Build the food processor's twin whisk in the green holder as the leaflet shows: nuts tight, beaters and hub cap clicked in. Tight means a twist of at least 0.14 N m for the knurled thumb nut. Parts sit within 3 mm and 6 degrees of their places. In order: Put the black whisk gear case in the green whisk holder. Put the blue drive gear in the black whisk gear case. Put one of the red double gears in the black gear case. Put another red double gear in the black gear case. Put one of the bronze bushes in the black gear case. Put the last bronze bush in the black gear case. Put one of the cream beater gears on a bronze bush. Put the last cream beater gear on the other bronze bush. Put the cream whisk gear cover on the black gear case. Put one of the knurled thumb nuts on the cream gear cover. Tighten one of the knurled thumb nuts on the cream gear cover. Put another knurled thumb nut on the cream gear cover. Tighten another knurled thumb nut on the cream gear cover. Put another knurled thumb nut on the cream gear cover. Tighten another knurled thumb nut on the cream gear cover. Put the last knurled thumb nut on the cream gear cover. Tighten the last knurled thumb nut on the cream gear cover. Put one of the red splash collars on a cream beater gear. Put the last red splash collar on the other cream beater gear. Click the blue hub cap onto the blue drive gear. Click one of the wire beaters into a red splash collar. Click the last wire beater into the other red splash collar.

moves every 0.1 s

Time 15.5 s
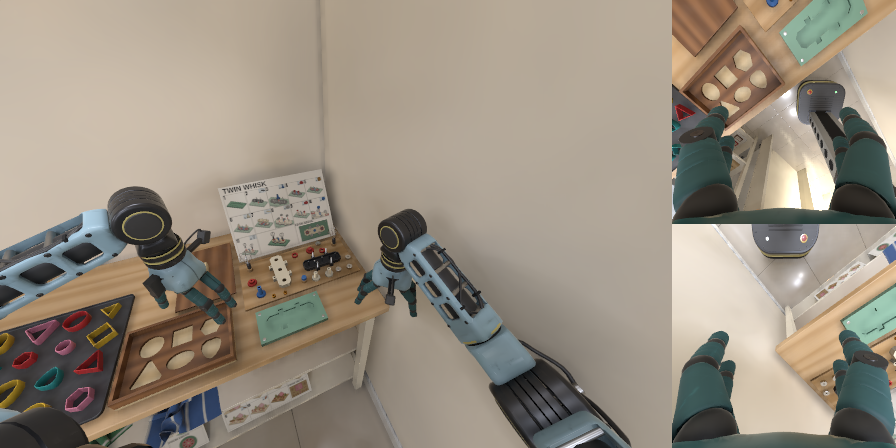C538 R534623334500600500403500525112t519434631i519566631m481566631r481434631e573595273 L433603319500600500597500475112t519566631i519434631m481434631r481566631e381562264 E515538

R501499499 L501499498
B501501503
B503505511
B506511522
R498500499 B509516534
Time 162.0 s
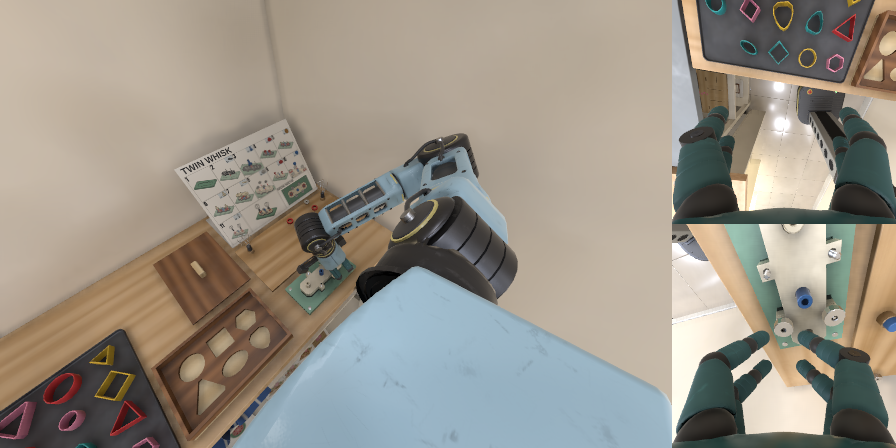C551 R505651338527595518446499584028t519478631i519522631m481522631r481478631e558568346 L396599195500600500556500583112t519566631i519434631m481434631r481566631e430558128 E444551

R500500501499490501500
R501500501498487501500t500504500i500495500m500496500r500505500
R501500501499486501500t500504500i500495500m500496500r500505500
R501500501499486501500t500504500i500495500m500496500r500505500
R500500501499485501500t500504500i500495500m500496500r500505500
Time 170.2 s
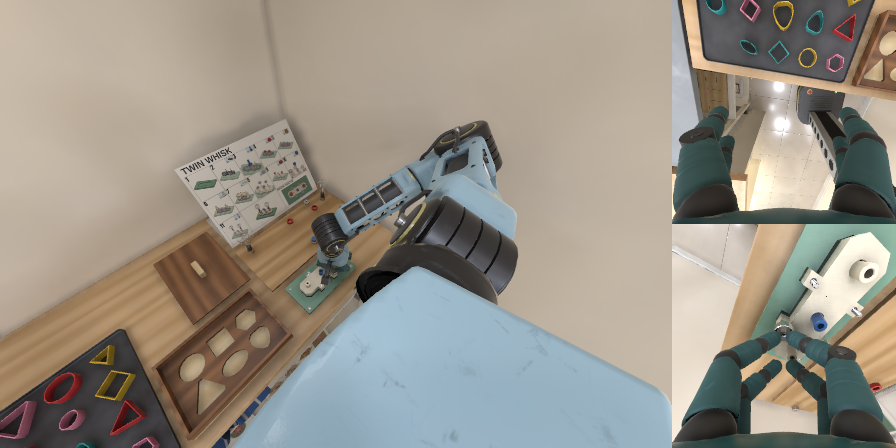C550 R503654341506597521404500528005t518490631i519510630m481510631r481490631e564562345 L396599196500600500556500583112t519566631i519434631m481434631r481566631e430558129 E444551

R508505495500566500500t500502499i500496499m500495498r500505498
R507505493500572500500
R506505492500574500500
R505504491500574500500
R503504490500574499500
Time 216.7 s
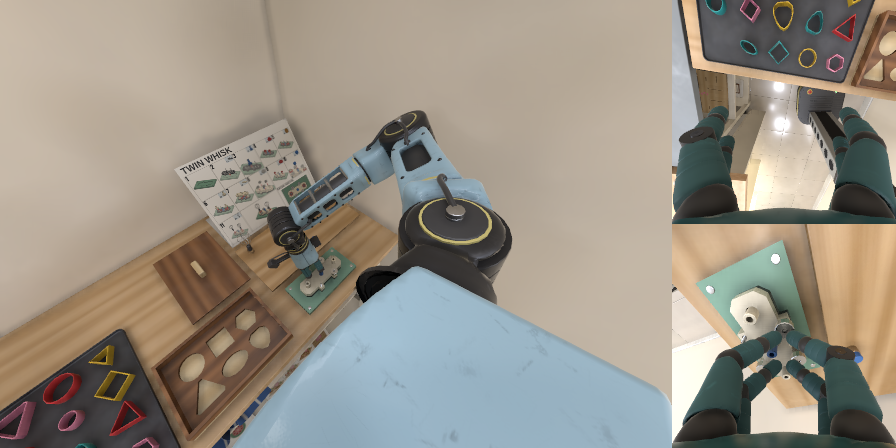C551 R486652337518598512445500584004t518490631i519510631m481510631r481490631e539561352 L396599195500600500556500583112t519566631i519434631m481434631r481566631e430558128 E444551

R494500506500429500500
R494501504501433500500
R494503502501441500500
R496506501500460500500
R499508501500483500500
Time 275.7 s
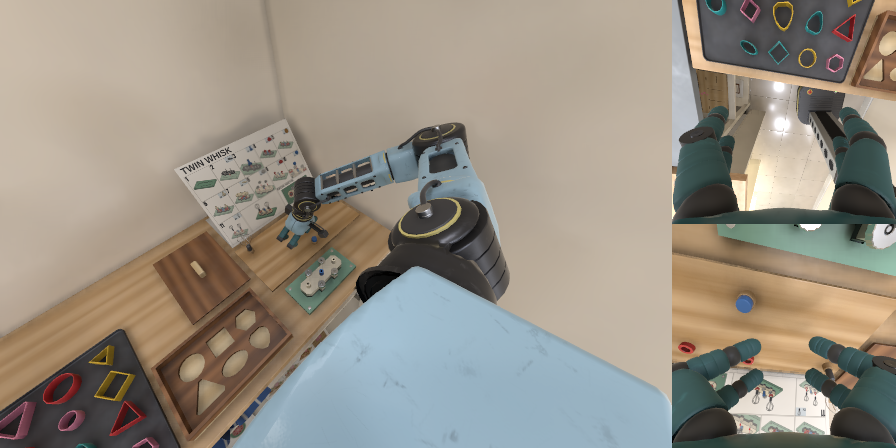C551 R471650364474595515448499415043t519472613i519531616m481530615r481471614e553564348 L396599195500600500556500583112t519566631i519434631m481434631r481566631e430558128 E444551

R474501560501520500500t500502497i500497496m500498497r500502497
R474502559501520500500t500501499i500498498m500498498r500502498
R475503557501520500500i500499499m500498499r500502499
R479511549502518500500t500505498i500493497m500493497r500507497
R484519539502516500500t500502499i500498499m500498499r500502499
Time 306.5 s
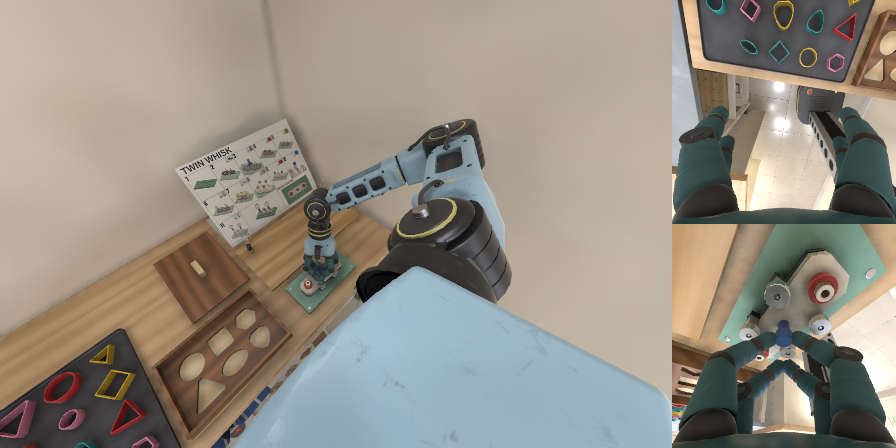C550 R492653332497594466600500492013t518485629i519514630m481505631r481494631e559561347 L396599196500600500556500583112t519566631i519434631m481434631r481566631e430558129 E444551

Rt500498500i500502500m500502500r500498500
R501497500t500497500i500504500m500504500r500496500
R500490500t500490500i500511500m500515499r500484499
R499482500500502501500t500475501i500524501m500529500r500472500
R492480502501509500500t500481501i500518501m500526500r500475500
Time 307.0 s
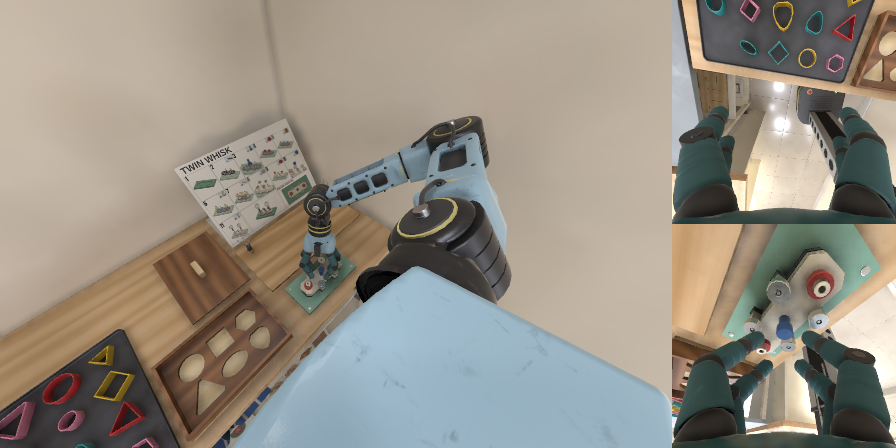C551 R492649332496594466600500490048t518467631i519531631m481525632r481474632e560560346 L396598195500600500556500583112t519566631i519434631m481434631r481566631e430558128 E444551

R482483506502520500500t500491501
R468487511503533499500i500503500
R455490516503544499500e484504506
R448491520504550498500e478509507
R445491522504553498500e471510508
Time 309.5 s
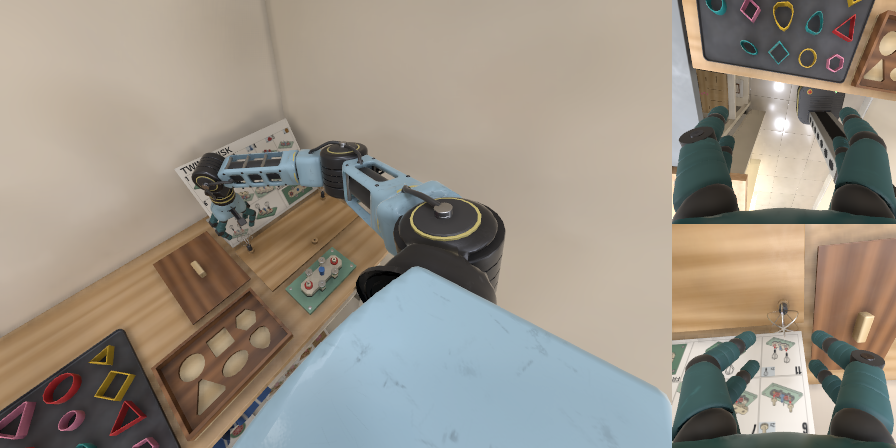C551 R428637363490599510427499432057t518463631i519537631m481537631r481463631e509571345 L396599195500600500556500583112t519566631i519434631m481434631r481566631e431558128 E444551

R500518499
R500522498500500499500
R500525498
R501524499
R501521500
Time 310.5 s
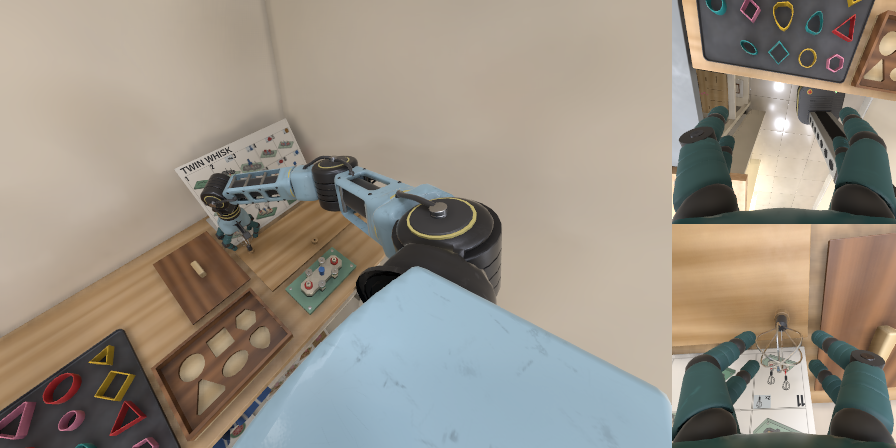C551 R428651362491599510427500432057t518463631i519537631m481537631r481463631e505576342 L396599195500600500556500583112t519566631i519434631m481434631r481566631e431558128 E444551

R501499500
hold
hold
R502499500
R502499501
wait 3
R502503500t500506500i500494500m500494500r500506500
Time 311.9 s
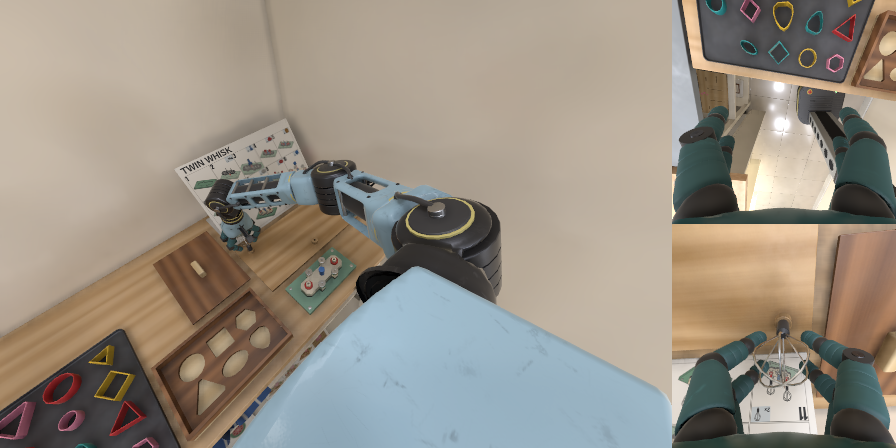C551 R428656363490599510428500431029t518477630i519522630m481522630r481478630e505578340 L396599195500600500556500583112t519566631i519434631m481434631r481566631e431558128 E444551

R502511500t500514496i500480493m500480493r500520493
R501508499t500496502i500506503m500506503r500494503
Rm500508503
R502503500t500493503i500511504r500489504
Rt500497501i500505501
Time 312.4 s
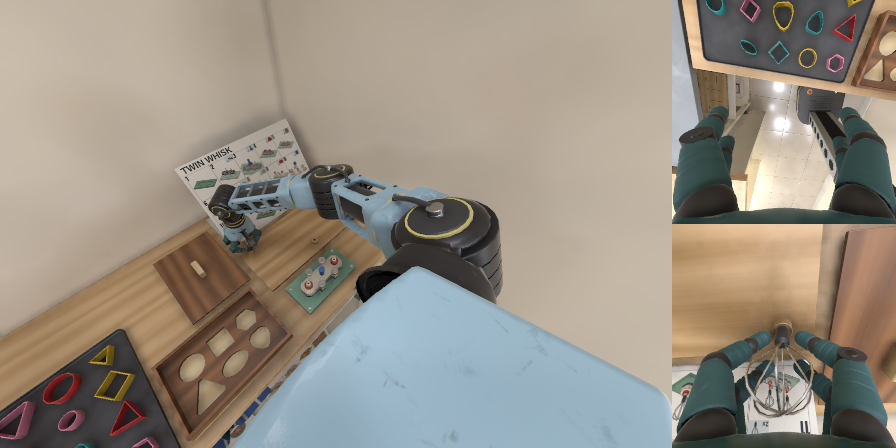C551 R428659363490599511428500431026t518478631i519520631m481520630r481480631e504579339 L396599195500600500556500583112t519566631i519434631m481434631r481566631e431558128 E444551

hold
R501499500t500501500
Rt500506500i500495500m500496500r500505500
hold
Rt500506500i500495500m500496500r500505500
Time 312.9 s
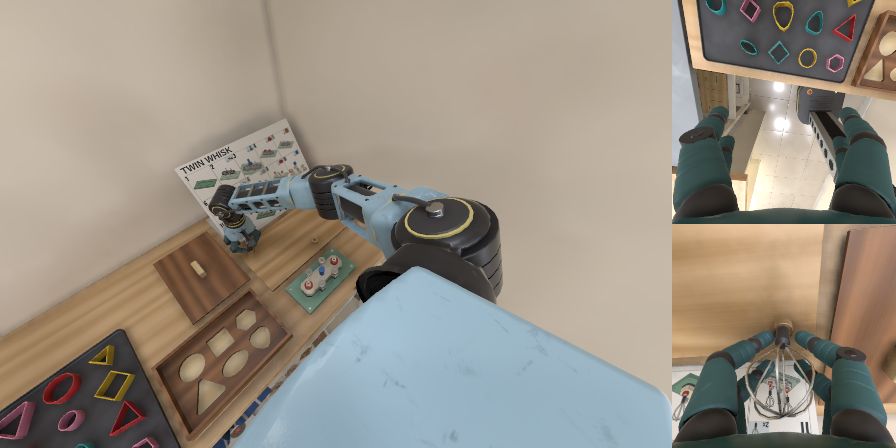C551 R428659363490599511428500431020t518483631i519518631m481518631r481482631e504580339 L396599195500600500556500583112t519566631i519434631m481434631r481566631e431558128 E444551

Rt500506500i500495500m500496500r500505500
Rt500506500i500495500m500496500r500505500
Rt500506500i500495500m500496500r500505500
Rt500500499i500499500m500496500r500505500
Ri500500499m500496500r500505500
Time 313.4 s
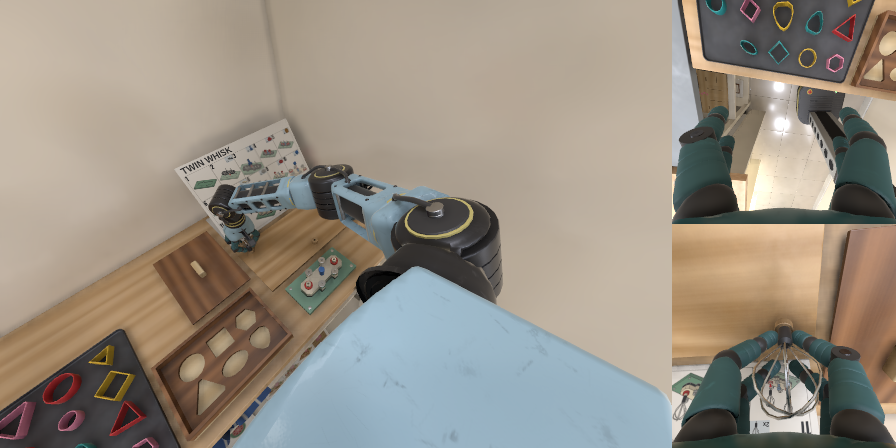C551 R428659363490599511428500431013t518487632i519515632m481513631r481489631e504579339 L396599195500600500556500583112t519566631i519434631m481434631r481566631e431558128 E444551

Rm500496500r500505500
Rm500496500r500505500
Rm500496500r500505500
Rm500496500
Rm500496500
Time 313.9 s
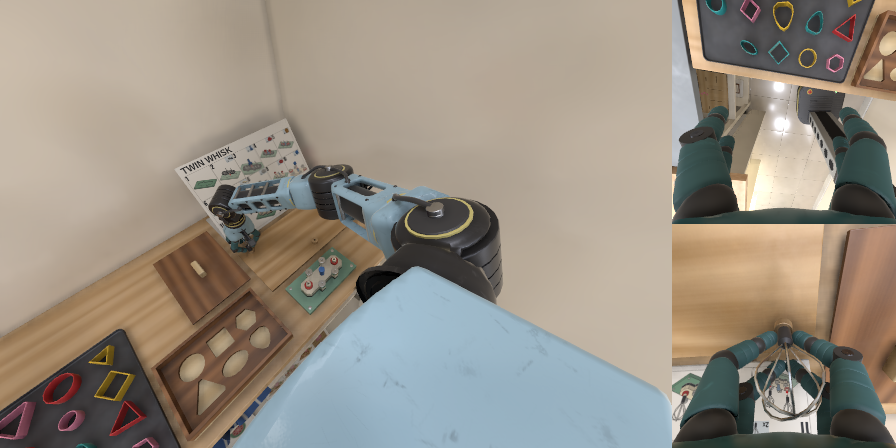C551 R428659363490599511428500431013t518486631i519516631m481508631r481494632e504579339 L396599195500600500556500583112t519566631i519434631m481434631r481566631e431558128 E444551

Rt500502499i500496499m500496498r500505498
Rt500509497i500486495m500487493r500515492
Rt500514494i500478490m500479488r500523486
Rt500515493i500476488m500477486r500525484
Rt500515493m500477486
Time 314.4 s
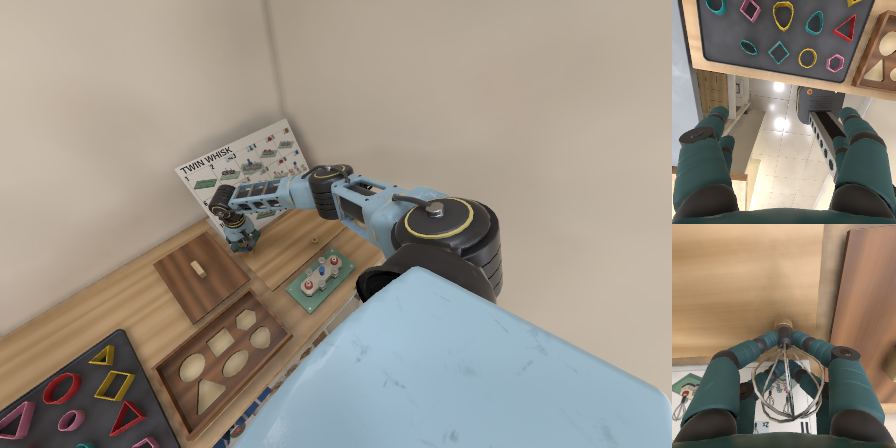C551 R428659363490599511428500431009t518488630i519513630m481507630r481496631e504579339 L396599195500600500556500583112t519566631i519434631m481434631r481566631e431558128 E444551

hold
hold
R502493500
R503485499500499500500
R506477495500494500500
R513475490499487500500
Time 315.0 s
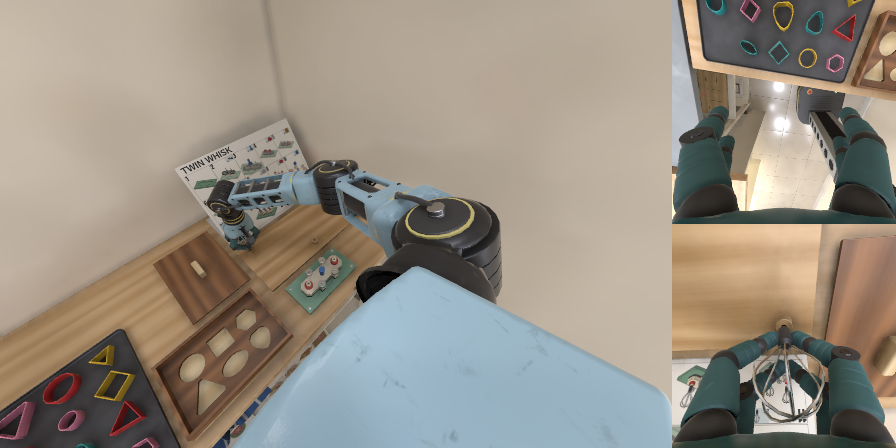C551 R429654362490599511430500428009t518488630i519513630m481507630r481496631e506578341 L396599195500600500556500583112t519566631i519434631m481434631r481566631e431558128 E444551

R526479480499476500500
R540486470499468500500
R550492461498462500500
R555495458498459499500
R557496457498458499500e550485509
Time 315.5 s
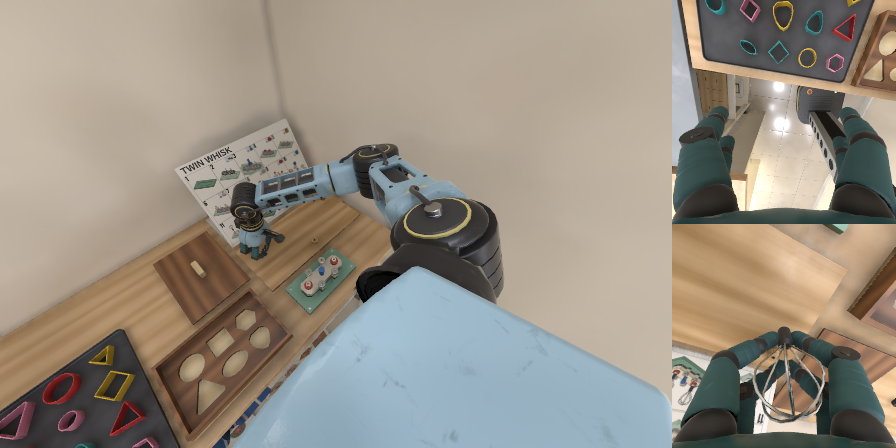C551 R446649348486599504474500404009t518488630i519513630m481507630r481496631e526574348 L396598195500600500556500583112t519566631i519434631m481434631r481566631e430558128 E444551

R557497456498458499500
R558497456498458499500
R558497457498459498500
R555497460498461498500
R549497464498465498500
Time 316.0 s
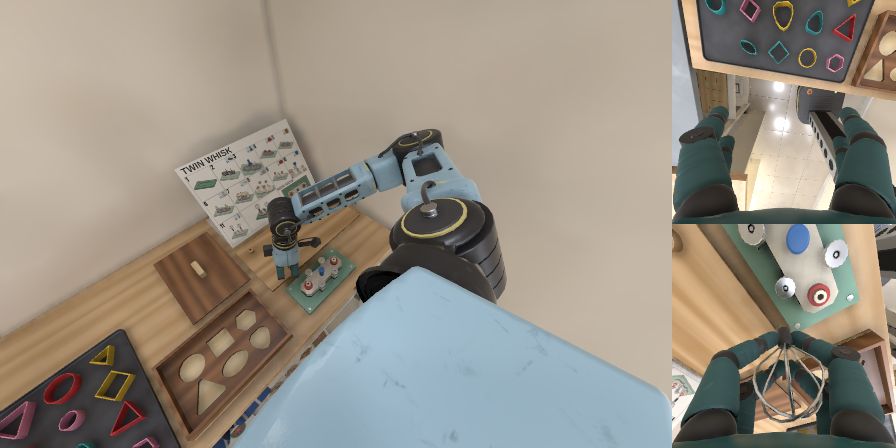C551 R470648330487599495533499406009t518488630i519513630m481507630r481496631e546567350 L396599195500600500556500583112t519566631i519434631m481434631r481566631e430558128 E444551

R539498471498473499500
R528498479498480499500
R516499488
R508500495499495499500
hold
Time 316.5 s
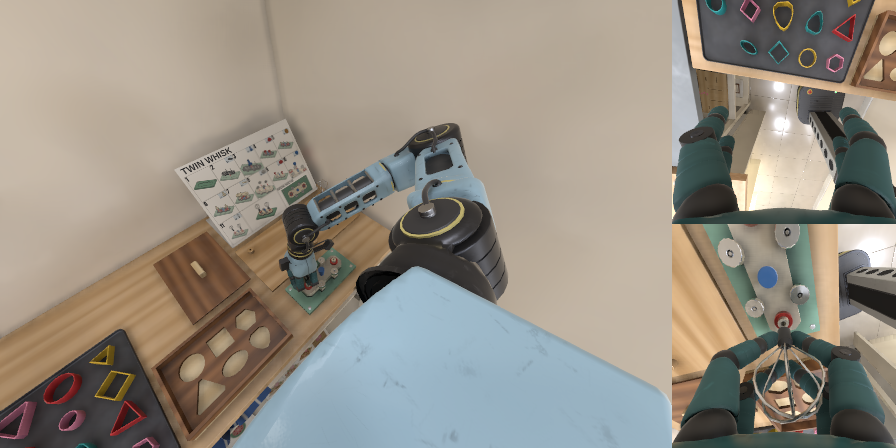C551 R479647323490599490553497416009t518488630i519513630m481507630r481496631e553564348 L396599195500600500556500583112t519566631i519434631m481434631r481566631e430558128 E444551

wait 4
R501500499
hold
hold
R501501499501499500500
R500503499
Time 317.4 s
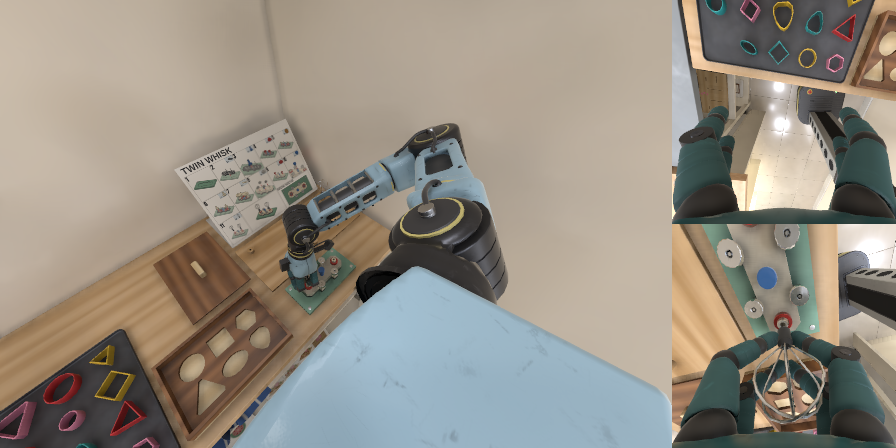C551 R480648323490599491554497416009t518488630i519513630m481507630r481496631e553564348 L396599195500600500556500583112t519566631i519434631m481434631r481566631e430558128 E444551

R500504499
R501504500
R501504500
R501505499
R501507499
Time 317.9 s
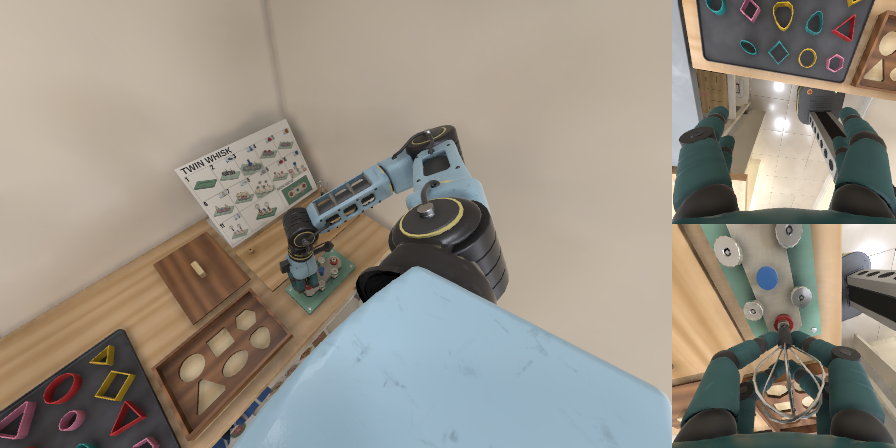C551 R479650323490599491554497416009t518488630i519513630m481507630r481496631e552565348 L396599195500600500556500583112t519566631i519434631m481434631r481566631e430558128 E444551

R501509499
R501511500
R501513500
R501513500
R502512500
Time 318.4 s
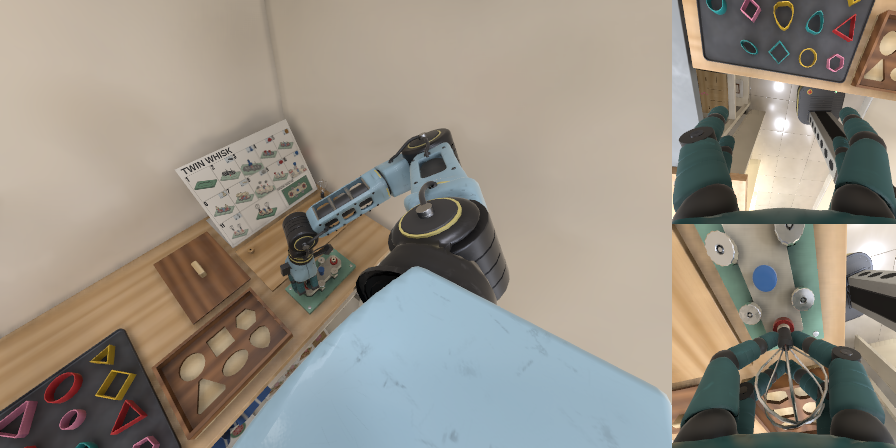C550 R479653324491599491554498416008t518489629i519513630m481507630r481496631e551567349 L396599196500600500556500583112t519566631i519434631m481434631r481566631e430558129 E444551

R502509500500500501500
R502508500
hold
hold
R502503500t500507497i500488495m500488494r500513493
R502499500t500500501i500500501m500501500r500501500
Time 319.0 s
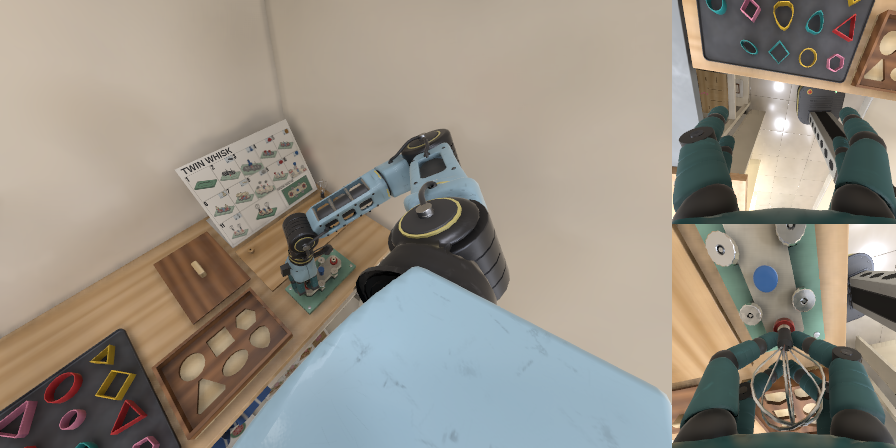C550 R479653324491599492554499416009t518488629i519513630m481507630r481496631e551567349 L396599196500600500556500583112t519566631i519434631m481434631r481566631e430558129 E444551

R501498500t500498500i500502500m500502500r500498500
Rt500496500i500504500m500504500r500496500
Rt500489500i500511500m500513500r500484500
Rt500475501i500524500m500525500r500471500
Rt500480501i500519500m500524500r500473500
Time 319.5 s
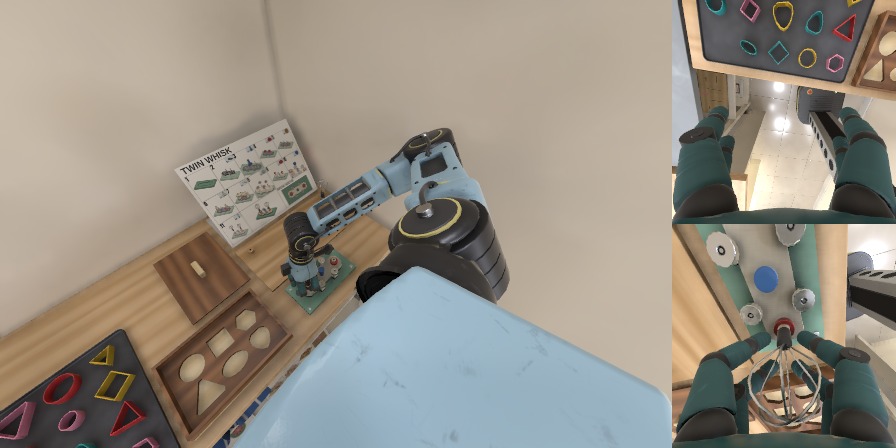C551 R479653323490599491554498416035t518475630i519525631m481520631r481481632e551567348 L396599195500600500556500583112t519566631i519434631m481434631r481566631e430558128 E444551

Ri500511500
R501500500t500497500m500508500
R501499500
R501494500
R501486500i500501500r500499500
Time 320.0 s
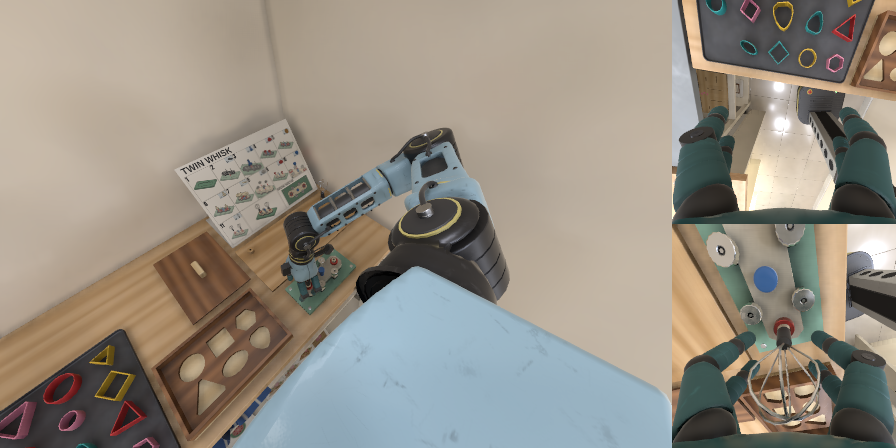C551 R479652323490599491554498416057t518463631i519536631m481536631r481464631e552566348 L396599195500600500556500583112t519566631i519434631m481434631r481566631e430558128 E444551

R501475499
R501467499
R501460499
R501458500
R501463499
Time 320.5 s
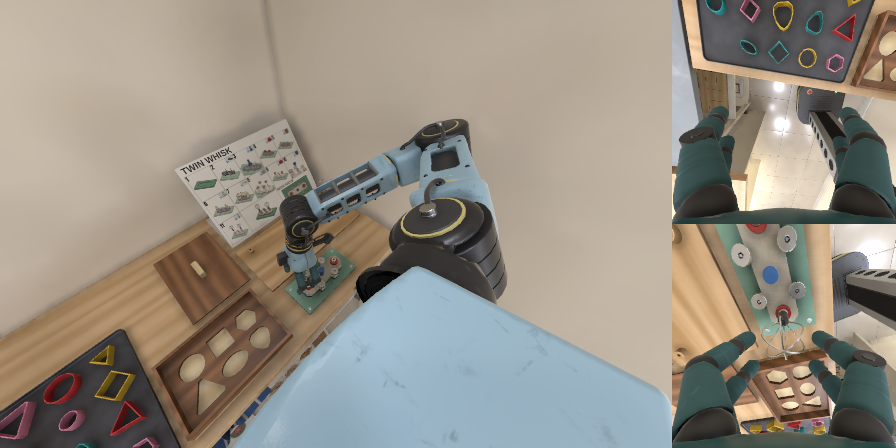C551 R480638323490599492554499416058t518463631i519537631m481537631r481463631e555561348 L396599195500600500556500583112t519566631i519434631m481434631r481566631e430558128 E444551

R501471499
R501483499
hold
hold
hold
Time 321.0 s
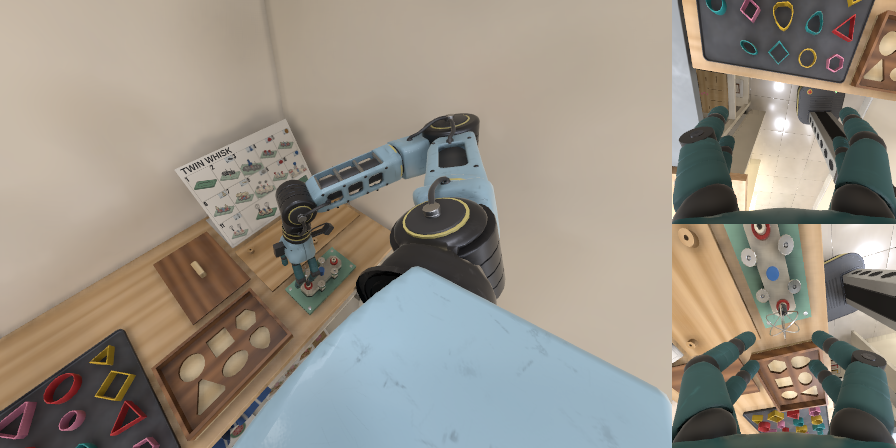C551 R479631323490599491554498416058t518463631i519537631m481537631r481463631e557559348 L396599195500600500556500583112t519566631i519434631m481434631r481566631e430558128 E444551

hold
R501499500 L501501499
Re500501501 L501504499e499505500
L501508500e500509499
Re501508500 L501511500e499513501
Re502512499 L501514500e499515500
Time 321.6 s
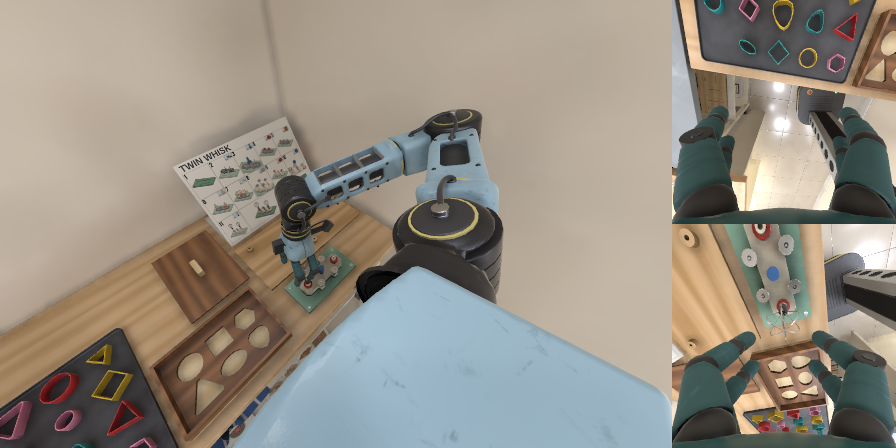C551 R479628323490599492554498416058t518463631i519537631m481537631r481463631e557557348 L396599195500600500556500583112t519566631i519434631m481434631r481566631e430558129 E444551

R501499499e502515499 L501518499e500518500
Re502516499 L501520499e500521500
Re502517500 L501522499e500521500
Re502519500 L501524500e500524500
Re502520500 L502525500e500525500
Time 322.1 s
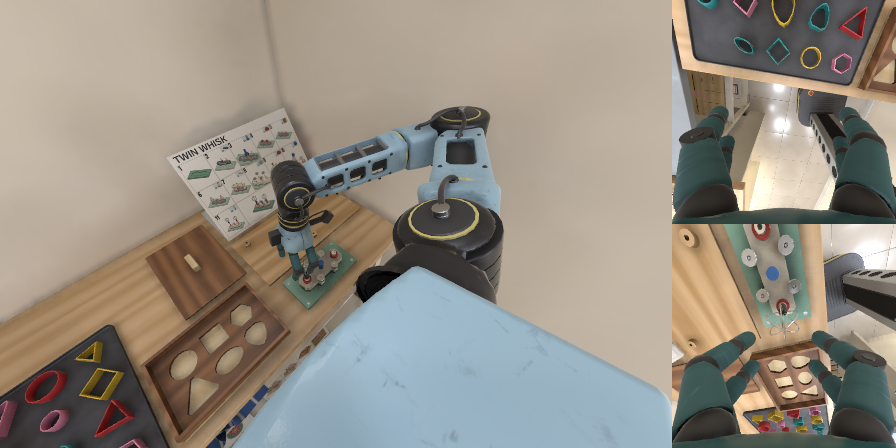C551 R479619323490599492554498416058t518463631i519537631m481537631r481463631e558555348 L396599195500600500556500583112t519566631i519434631m481434631r481566631e430558128 E444551

Re501520500 L501525500e500525500
R501500500e501520500 L501525499e500524500
Re500521500 L501525499e500525500
Re499522500 L501524499e500525500
Re499521501 L501522500e499524500
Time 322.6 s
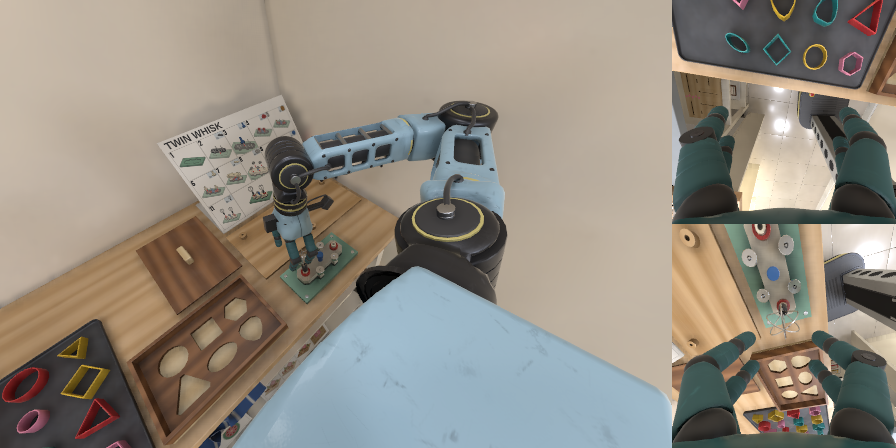C551 R479608323490599492554498416058t518463631i519537631m481537631r481463631e559553348 L396599195500600500556500583112t519566631i519434631m481434631r481566631e430558128 E444551

Re498519501 L501520500e499522500
R500501500e498517501 L501517500e499519500
Re498514501 L501514500e500515500
R501501499e498510501 L501511499e500511500
Re499506500 L501508499e500507500
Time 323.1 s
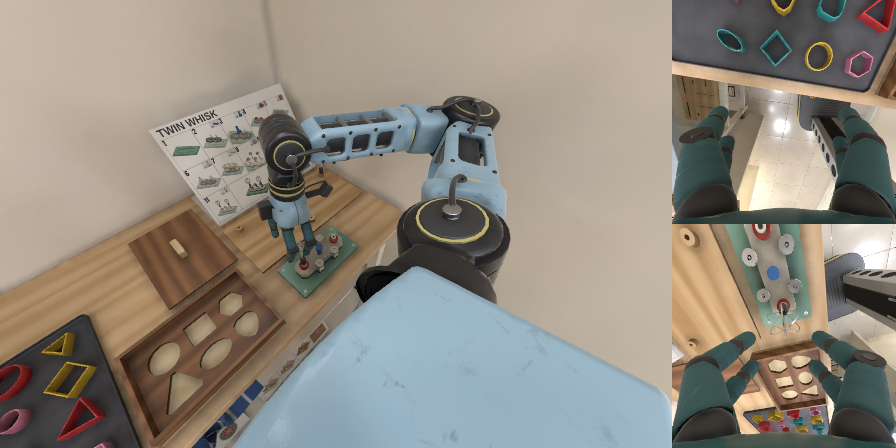C551 R479600323490599491554498416058t518463631i519537631m481537631r481463631e558552348 L396599195500600500556500583112t519566631i519434631m481434631r481566631e430558128 E444551

hold
hold
hold
R501500501500501500500
R501495508500505500500
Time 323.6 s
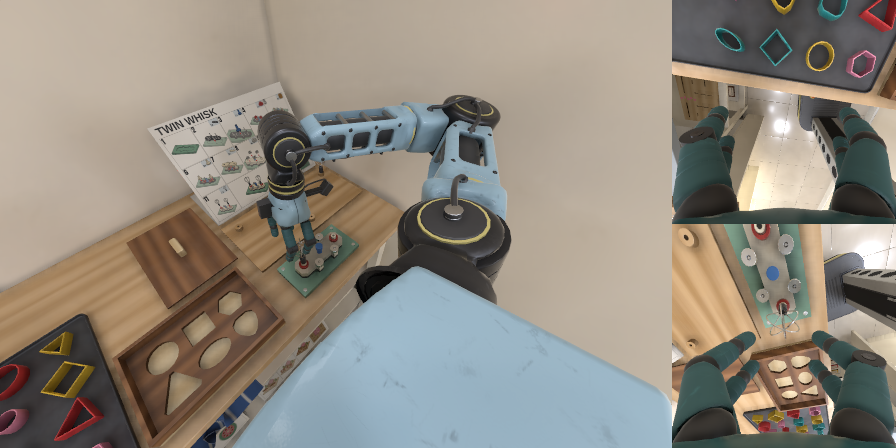C551 R479599323490599491554498416058t518463631i519537631m481537631r481463631e558552348 L396599195500600500556500583112t519566631i519434631m481434631r481566631e430558128 E444551

R502491517500511501500
R502492536500523501500
R503496554500533502500
R504499569500542502500
R506499577500546502500
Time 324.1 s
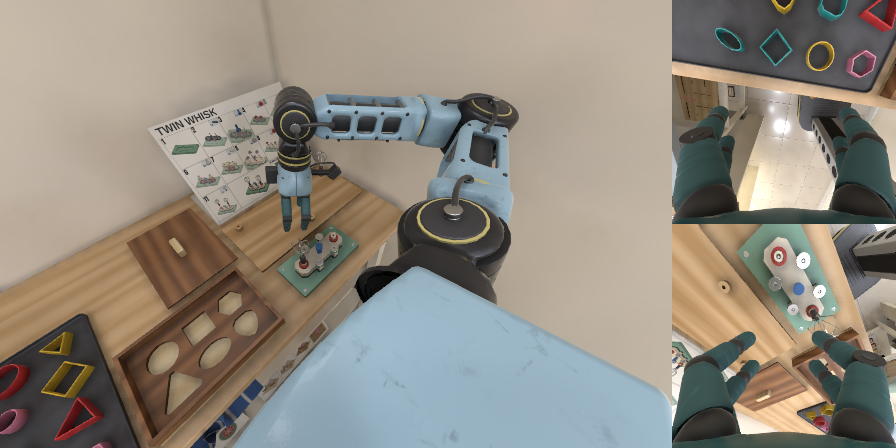C551 R480597343485599496514498401058t518463631i519537631m481537631r481463631e563550346 L396599195500600500556500583112t519566631i519434631m481434631r481566631e430558128 E444551

R507499580501548502500
R508500580502549502500
R509500580503549502500
R509500579503549502500
R510500579503549502500
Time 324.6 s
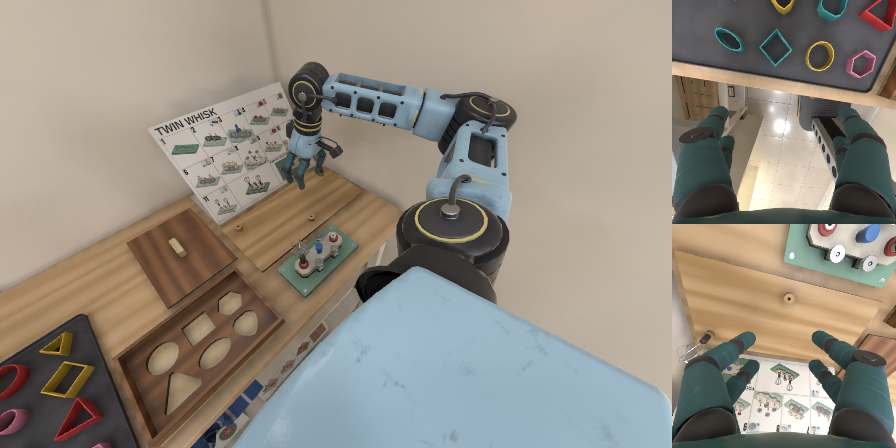C551 R483597378484598508445498417058t518463631i519537631m481537631r481463631e563550346 L396599195500600500556500583112t519566631i519434631m481434631r481566631e430558128 E444551

R511500578504549501500
R511500578504549501500
R511499577504549501500
R511499576505550500500e457504512
R511501572505549500500
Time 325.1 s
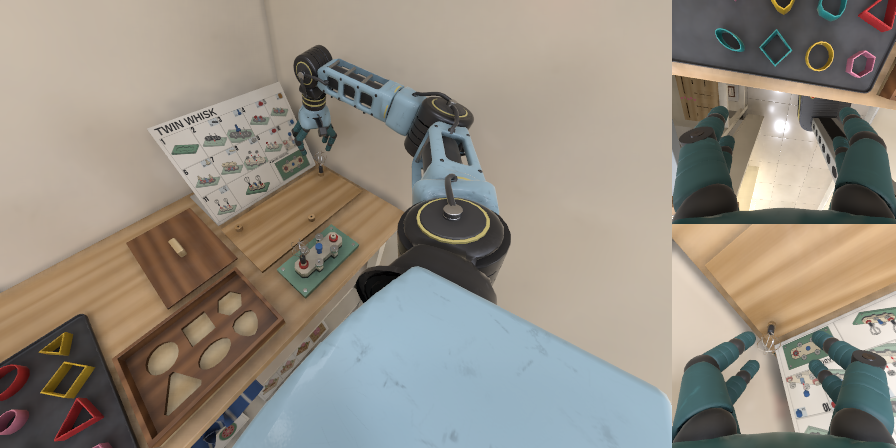C551 R487597409492598518405499468058t518463631i519537631m481537631r481463631e549553350 L396599195500600500556500583112t519566631i519434631m481434631r481566631e430558128 E444551

R510507560505543499500
R508515545504535499500
R506521527504523499500
R503523513503512499500
R502517504
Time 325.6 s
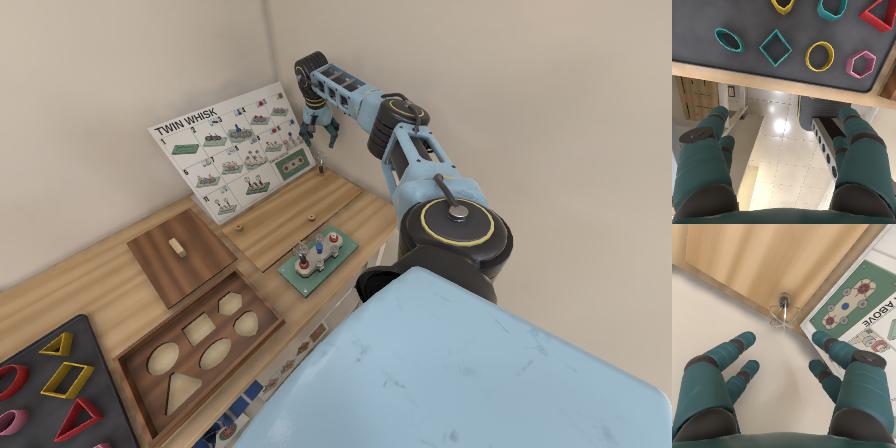C551 R491603428503597522401500515058t518463631i519537631m481537631r481463631e532555352 L396599195500600500556500583112t519566631i519434631m481434631r481566631e431558128 E444551

hold
hold
hold
hold
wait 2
R500499498
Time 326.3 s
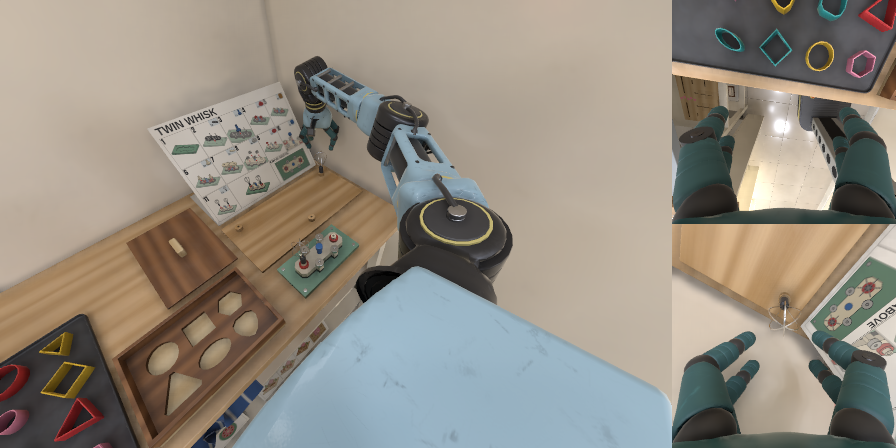C551 R491606429504597523401500516058t518463631i519537631m481537631r481463631e532556352 L396599195500600500556500583112t519566631i519434631m481434631r481566631e430558128 E444551

hold
hold
hold
R501504499
R501509499
R501516499
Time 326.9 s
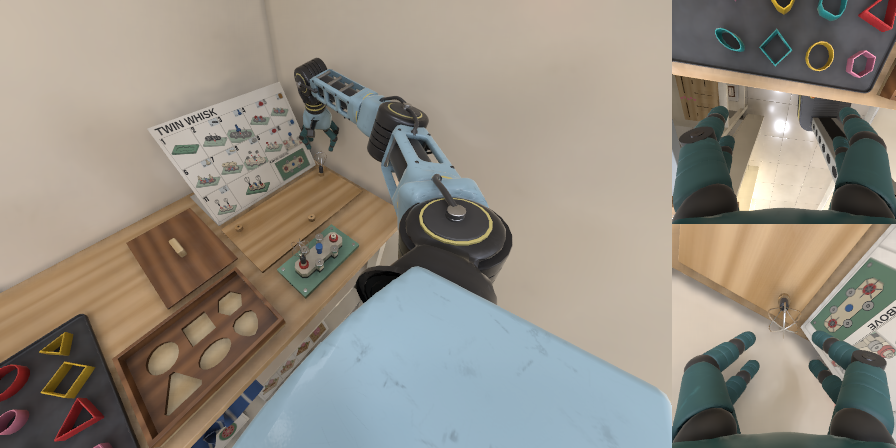C551 R491607428504597523401500516058t518463631i519537631m481537631r481463631e532556352 L396599195500600500556500583112t519566631i519434631m481434631r481566631e430558128 E444551

R500521499
R500524499
R500523499
R501519499
R501514499
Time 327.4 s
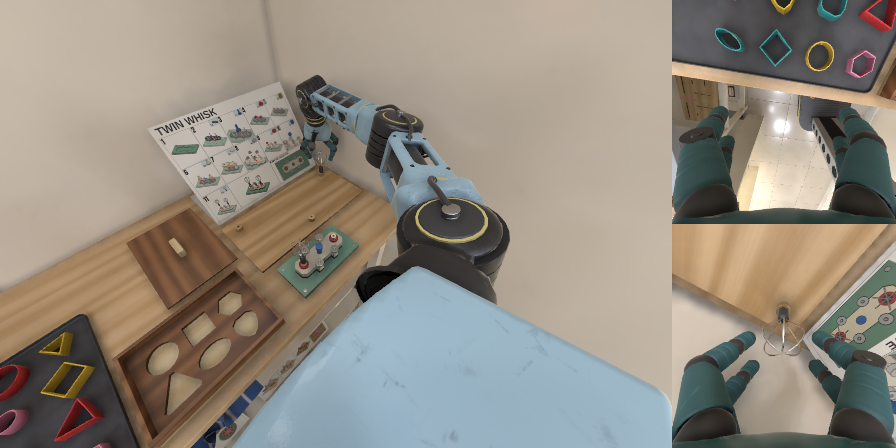C551 R490617428504597523401500516058t518463631i519537631m481537631r481463631e531559352 L396599195500600500556500583112t519566631i519434631m481434631r481566631e430558128 E444551

R501509498
hold
R501500499
hold
R501499499
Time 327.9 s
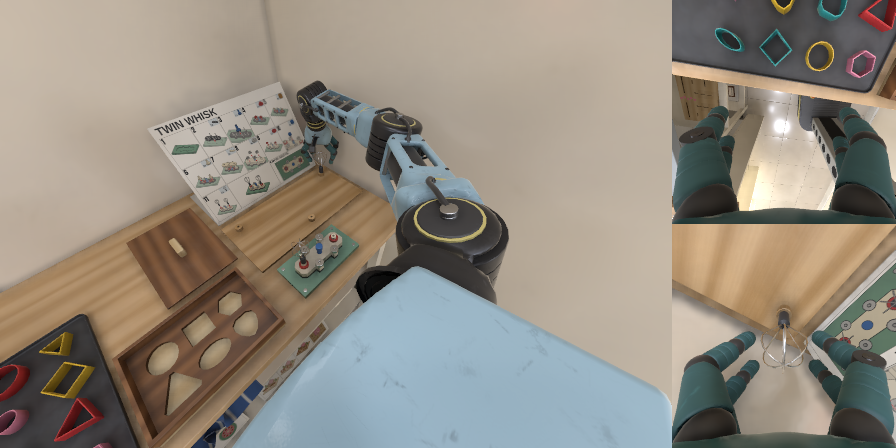C551 R490619428504597523401500516058t518463631i519537631m481537631r481463631e531560352 L396599195500600500556500583112t519566631i519434631m481434631r481566631e430558128 E444551

Rt500506500i500494500m500494500r500506500
R501503499501501500500t500512500i500488500m500488500r500512500
R501508499t500512500i500488500m500488500r500512500
R501513499t500502500i500499500m500498499r500502499
R501516499t500509498i500486497m500486496r500514496
